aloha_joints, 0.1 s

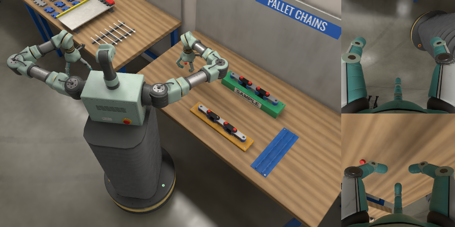R joints 84 55 -85 104 -129 110 39, 483 -310 927, 0 0 -100, -89 45 0, 51, tips 0 -33 135, 29 16 134, -29 17 134. L joints 104 78 -92 132 -120 119 -76, 331 361 1009, 0 0 -100, 0 -100 0, 142, tips 0 82 147, 71 -41 147, -71 -41 147. Torso joints 359. Base. Camera -797 -437 2294, 55 11 -83, 14 -99 -4
[1.820, 1.358, -1.606, 2.298, -2.102, 2.085, -1.329, 1.00, 0.000, 0.082, 0.147, 0.071, -0.041, 0.147, -0.071, -0.041, 0.147, 1.474, 0.961, -1.490, 1.811, -2.250, 1.926, 0.686, 0.36, 0.000, -0.033, 0.135, 0.029, 0.016, 0.134, -0.029, 0.017, 0.134, 0.359, 0.000, 0.000, 0.000]

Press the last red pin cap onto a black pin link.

[1.820, 1.358, -1.606, 2.297, -2.102, 2.085, -1.330, 1.00, 0.000, 0.082, 0.147, 0.071, -0.041, 0.147, -0.071, -0.041, 0.147, 1.456, 0.841, -1.501, 1.591, -2.252, 1.885, 0.625, 0.35, 0.000, -0.033, 0.135, 0.029, 0.017, 0.134, -0.029, 0.017, 0.135, 0.359, 0.000, 0.000, 0.000]
